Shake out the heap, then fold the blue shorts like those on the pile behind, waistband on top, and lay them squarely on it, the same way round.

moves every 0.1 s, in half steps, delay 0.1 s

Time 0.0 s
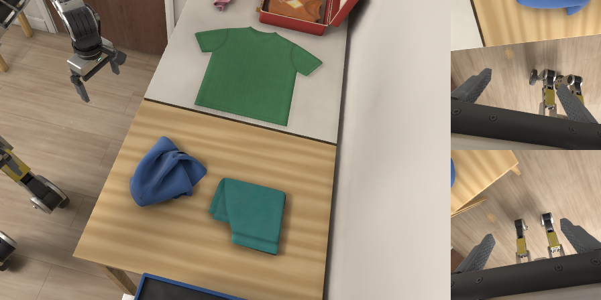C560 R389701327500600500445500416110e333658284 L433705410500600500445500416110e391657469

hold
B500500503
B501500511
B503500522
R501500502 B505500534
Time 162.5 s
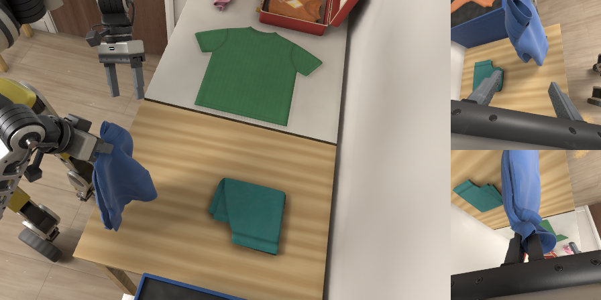C560 R452679346541585534416521551008e388683296 L455681380514576437421547540080e450654483

L472454427509484496500
L471462430508486494500
L486490446505490496500
L504522465
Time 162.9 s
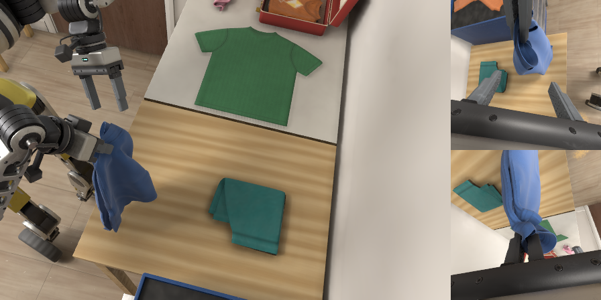C560 R452679346541585534416521551008e388682296 L450673365523580444419547534080e460645461

L512538476
L512538476
L510536473
L510536476
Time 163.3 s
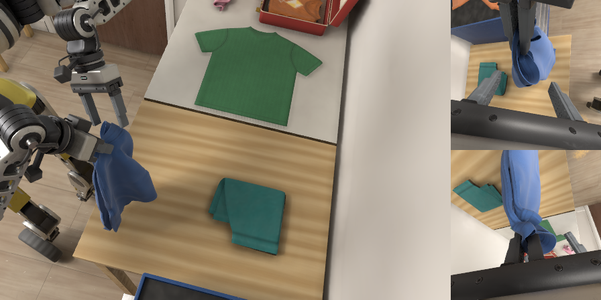C560 R452679346541585534416521551008e388682296 L452680359524580445418547533080e462649456

L507522485
hold
hold
hold
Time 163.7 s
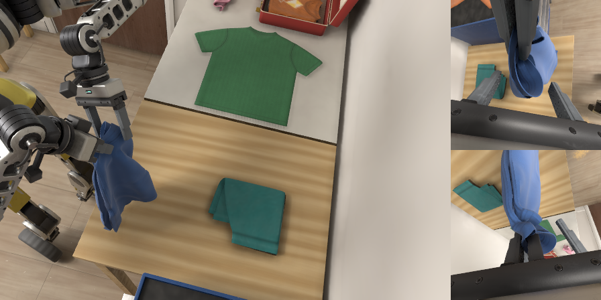C560 R452679346541585534416521551008e388683296 L453684356524580445418547533080e462650455

L500500500
hold
L500500500500500500489
L503498500501502502500
L504496499502504506489
L507494500502504506500
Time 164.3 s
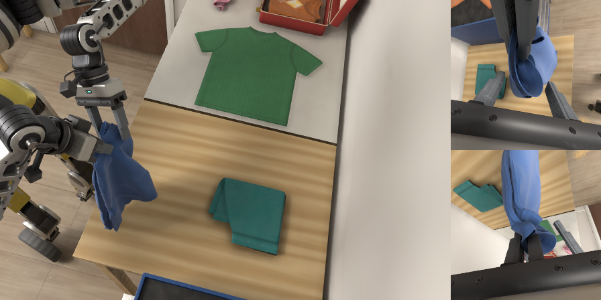C560 R452679346541585534416521551008e388683296 L453684356522581445418546534058e462650455

L507496500504504505489
L506496498502504503500
L506494498501506504490
L506494501502506506490
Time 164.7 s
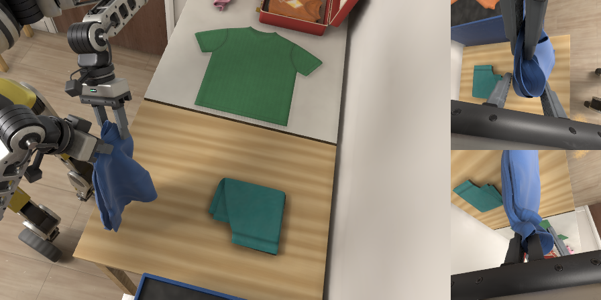C560 R452679346541585534416521551008e388683296 L455683356517582446418542538037e462650455

L507496500502504506490
L506496498504504505490
L504496499502504503496
L503496500501502502500
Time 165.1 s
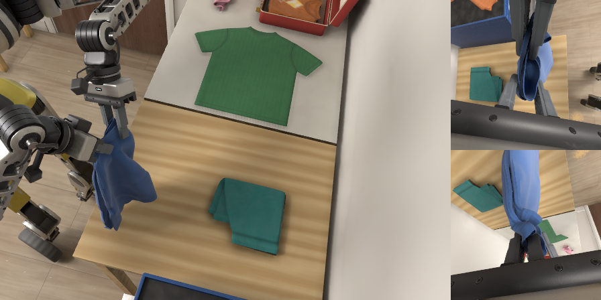C560 R452679346541585534416521551008e388683296 L456682356512584447418538542023e462650455

L503500500
hold
hold
hold
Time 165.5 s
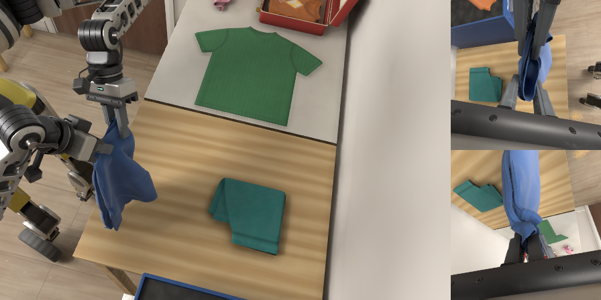C560 R452679346541585534416521551008e388683296 L457682356511584447417538542023e462650455

L500500500500500500495
hold
L500500503500500500495
hold
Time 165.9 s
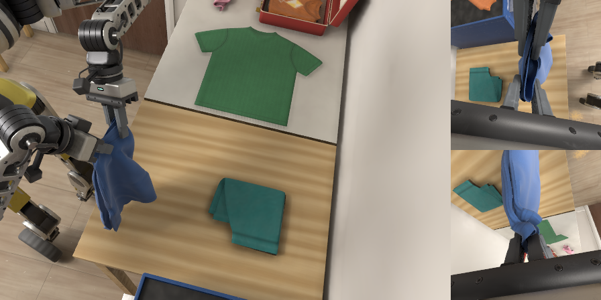C560 R452679346541585534416521551008e388683296 L457682356511584447417538542014e462650455

L500500500500500500496
hold
L500500500500500500497
hold
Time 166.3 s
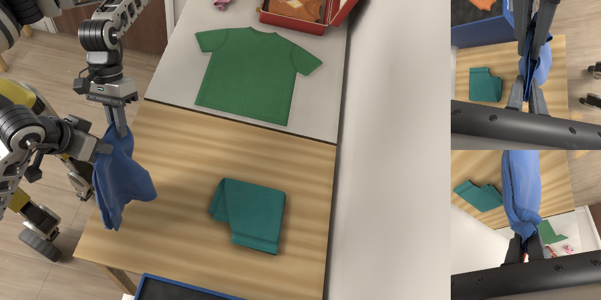C560 R452679346541585534416521551008e388683296 L457682356511584447417538542007e462650455

L500500500500500500497
L500500500
hold
hold
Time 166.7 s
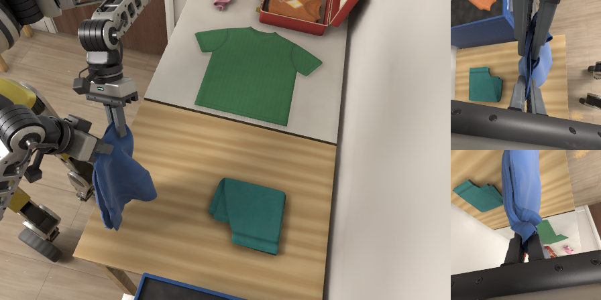C560 R452679346541585534416521551008e388683296 L457682356511584447417538542006e462650455

L503496500499504508500
L506494501497508517505
L506492501497510520500
L504492499497510520500
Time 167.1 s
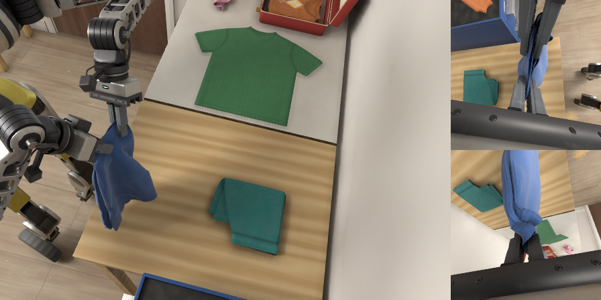C560 R452679346541585534416521551008e388683296 L457681356500584446416530546006e462652456

L504492499497510520500
L504490502497510517500
L504492502498506511500
hold
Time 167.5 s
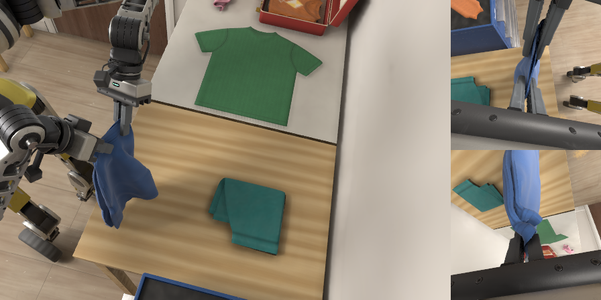C560 R452679346541584534416521551008e388683296 L458679356487582445416521551006e463654456

L501498502
hold
hold
hold
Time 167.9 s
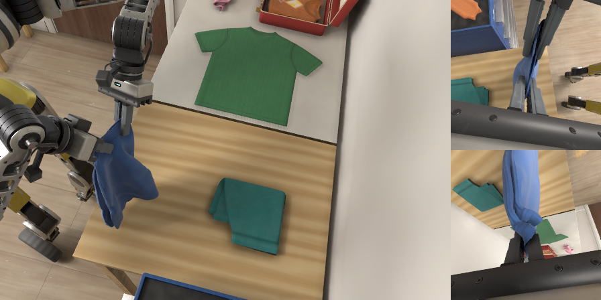C560 R452679346542584534416521551008e388683296 L458679356486582445416520551006e463654456

hold
hold
hold
hold
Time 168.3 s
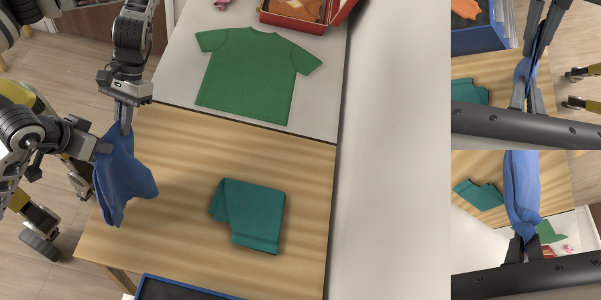C560 R452679346542584534416521551008e388683296 L458679356486582445416520551006e463654456

hold
hold
hold
hold
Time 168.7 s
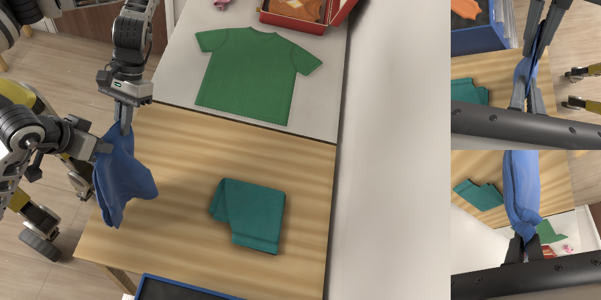C560 R452679346542584534416521551008e388683296 L458679356486582445416520551006e463654456

hold
R523502494498490501500 L522498499499490498500e498490504
R547502490497482500500 L542498497499480498500
R557502491499478498500 L549498496499476498500
R557504491499476498500 L549498496498476497500
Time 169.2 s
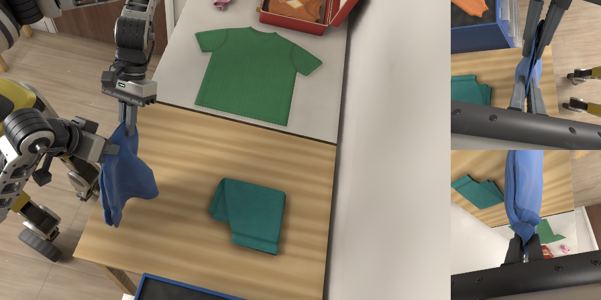C560 R458679345539584537412521543008e391680298 L464680355492582443412521543006e462653456

R552506490498480497500 L545502494499478496500
R547510490498482497500 L541506495500482497500
R546512492498484497500 L538510495499484498500
R541516492498486497500 L535512497498484497500
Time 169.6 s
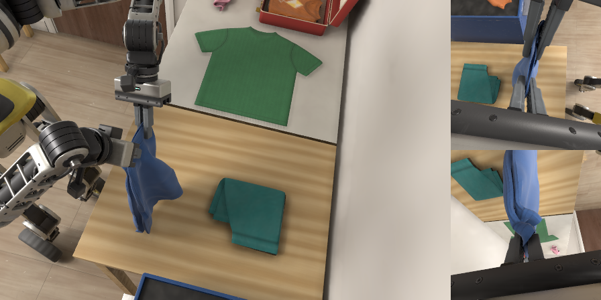C560 R469680343534584542407523529008e395675303 L473681354502582443407523530006e463653455

R515524497498490497500 L511520502498490497500
R487532502498496497500 L485530506499496496500
R472538506498500494500 L472536506499500496500
R469538505 L470536507499500496500
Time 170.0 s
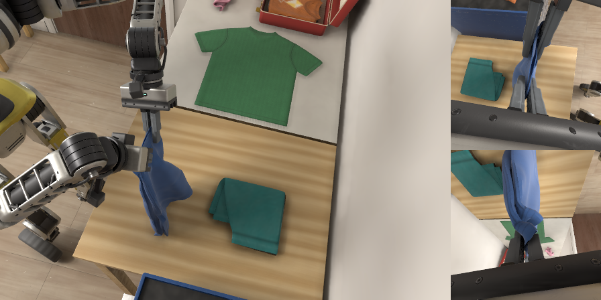C560 R471686343534584543406526524008e393680302 L474686355508581442406526524006e462656457

R466536505499500498500e472532478 L466534507
R461532508 L463528510
R459528508 L458526511
R459528508 L457526509e497504510
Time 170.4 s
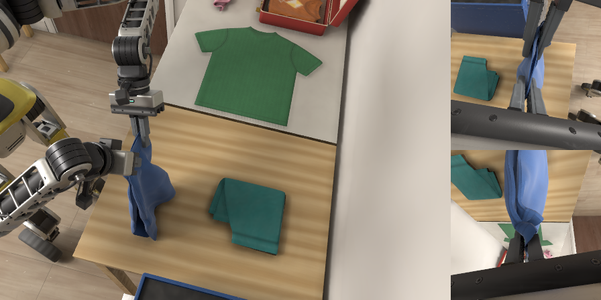C560 R463693345536583543407528524008e387688298 L466693356509581442407528524006e462658460

R457528506 L459526508e497502507
R459528508 L460526509e497506507
R459530508 L458528511e498510504
R459532508500500503500 L460530509500500503500e499510506
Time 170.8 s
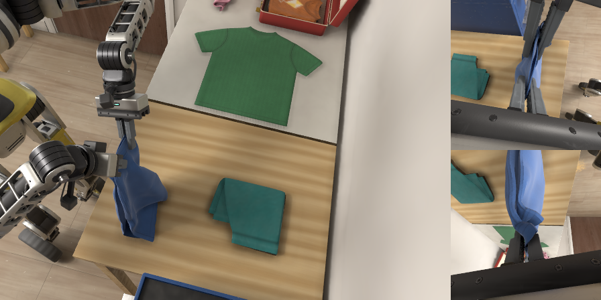C560 R454699347536583543407528524008e381694295 L457699358509581442407528524006e461659461

R459532505501500504500 L459530508
R459532505 L459530508501500504500
R459530508501498504500 L459528508
R459530508499498506500 L457528509501500504500
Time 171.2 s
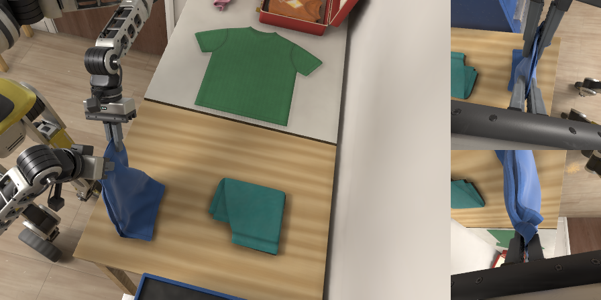C560 R445706348534583543406526524008e374700293 L448706359507581442406525524006e461662461

R454532508501500509500 L454530511500500507500
R450534509502500513500 L451534511503500510500
R450536509502500513500 L451534511503500515500
R454532508502500513500 L454530511503500515500
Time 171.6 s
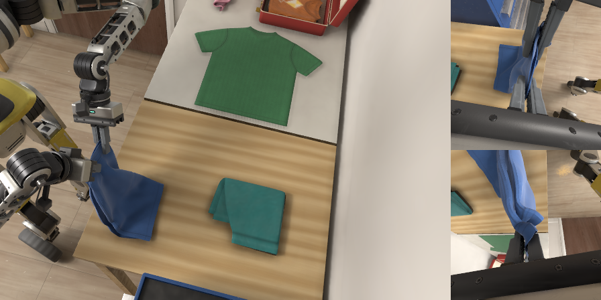C560 R435713350528585545405519524008e367704292 L438713362502582443405519524006e461666460

R472520506 L470518507
hold
R499502498
R500500500
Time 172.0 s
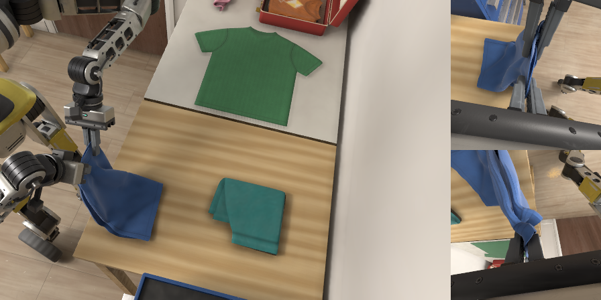C560 R430716351524586546404514525008e365706292 L433717363498583444404514524006e461668460

hold
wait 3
R482504503503500510500 L484502505503500510500
R466508507504500519500 L467506509504500519500
R460510509505498524500 L461508511505500524500
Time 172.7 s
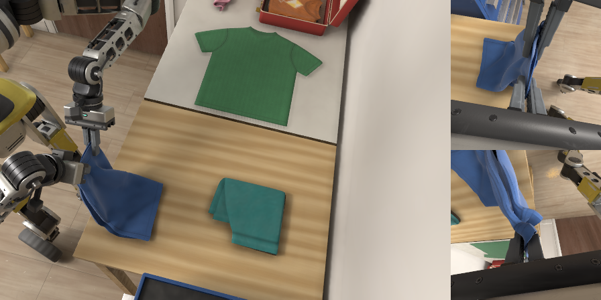C560 R428717352520586547404509525008e365706292 L431717363494584446403509524006e461669460

R460508509505498524500 L459506512505500524500
R458510511506500525500 L458508511506500525500
R455512510506500525500 L457510512507500527500e500502500
R455512510507500527500e491496491 L455510513507500527500
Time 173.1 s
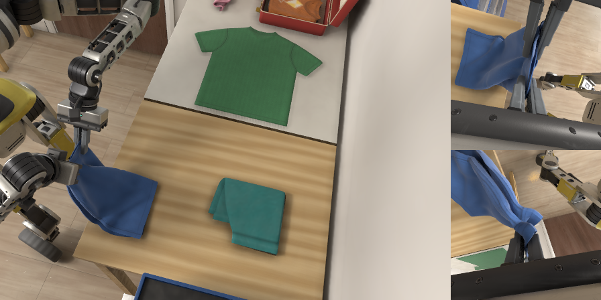C560 R419719354504586551404491524008e363708293 L421719365479583449403490524006e461670460

R457510509506500525500e493486483 L457508512506500525500
R472506506503500518500e496488488 L473506507
L492502503502500506500
hold
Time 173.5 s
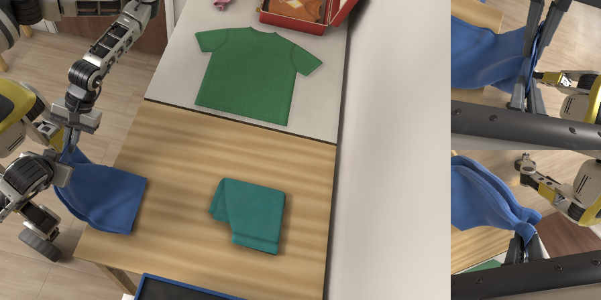C560 R411720356492584554406475524008e362706290 L414721367468582452406476523006e461671460

L500498500
hold
hold
hold
R498492501 L500490503
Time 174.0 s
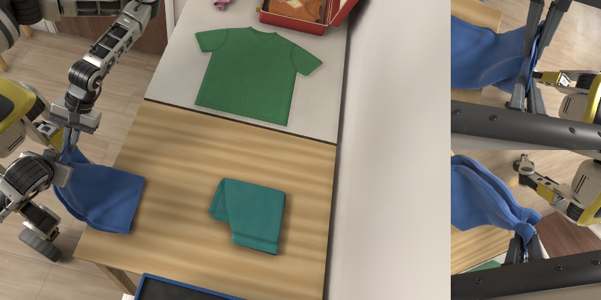C560 R412720356492584554406475524008e362706290 L414721367467582452406476523006e461671460

R498482501 L500480503
R498476501500500503500 L498476504500500503500
R500480503e514480492 L501480504
R514492502e516476488 L515492504
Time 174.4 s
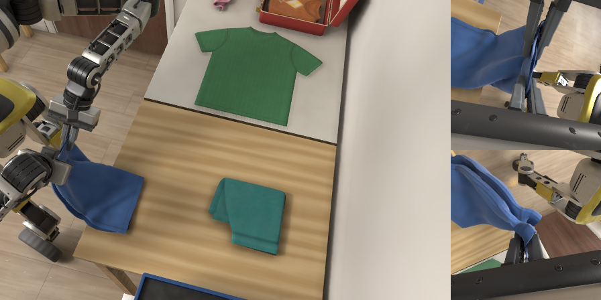C560 R411717356491584554406475524008e364703290 L414717368466581452406475523006e461670461

R527506503501500502500e519484499 L530504503
R534512503 L534510503
R534514503 L534512503
R534514503 L535512504
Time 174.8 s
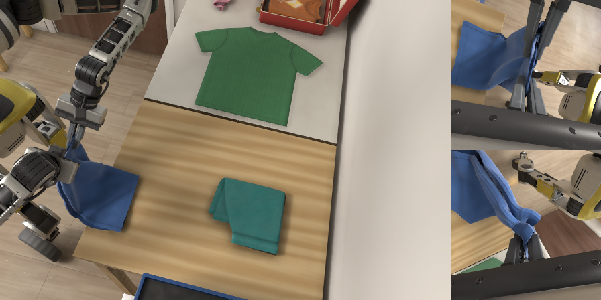C560 R417718357490584554407474524008e368701290 L420718368466581452406475524006e460670464

R536512501 L537512503
R533512498 L534512500
R532514497 L533512498
R532514497 L530512498
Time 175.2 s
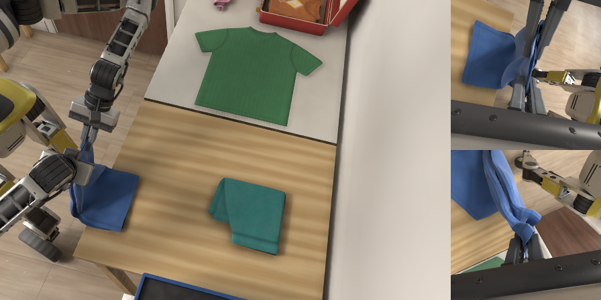C560 R424720357490583554407474524008e373701293 L427721368466581452406474524006e459671465

R532514497 L532512499
R530514498 L533512498
R530514498 L532514497
R531516495 L532514497
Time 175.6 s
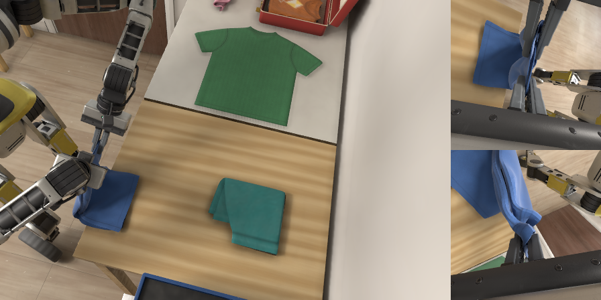C560 R431723357490583554406474524008e376700296 L434724368466581452406475524006e459672465

R529514496 L530512498
R518508497 L519506499
hold
hold
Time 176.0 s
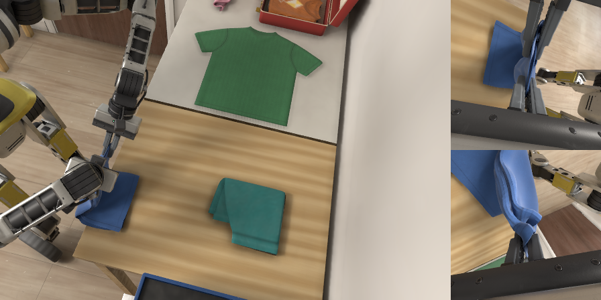C560 R436726356490583554406474524008e379700297 L439726367466581452406474524006e459673465

hold
hold
hold
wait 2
R514512495 L515510497501500502500
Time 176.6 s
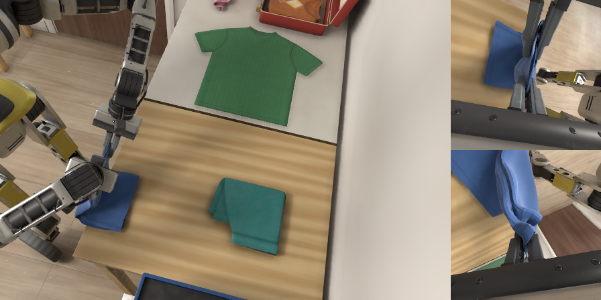C560 R436726356491584554406474524008e378700297 L439726367466581452406475524006e459672465

R529524492 L531522492
R536530489500498503500 L536528489500500503500
R536528489 L535526490500500503500
R535528490 L536526491
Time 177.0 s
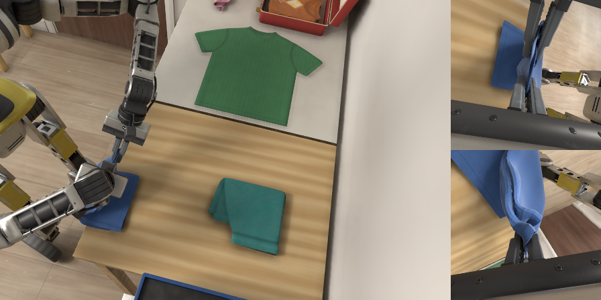C560 R443731354489583554407473523008e382699301 L446731365465581453407473524006e459675462

R535530490 L536528491
R530534490500500503500 L531532492501500502500e503512480
R526538491 L524536492e503510483
R524540492 L524538492
